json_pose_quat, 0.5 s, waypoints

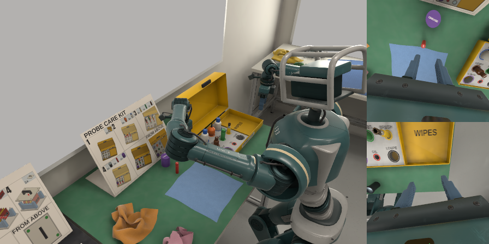R 336 -366 984, 2 -1 -100, 20 -98 1, 61. L 495 127 949, 1 0 -100, -1 -100 0, 36. Base. Camera -109 931 1753, 49 -67 -56, -81 -59 0
{"right": {"position": [0.336, -0.366, 0.984], "rotation": [0.005, 0.995, 0.099, 0.008], "gripper": 0.061}, "left": {"position": [0.495, 0.127, 0.949], "rotation": [0.002, 1.000, -0.003, 0.006], "gripper": 0.036}, "base": [0.000, 0.000, 0.000]}

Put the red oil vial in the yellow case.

{"left": {"position": [0.500, 0.144, 0.905], "rotation": [0.001, 1.000, -0.003, 0.006]}}
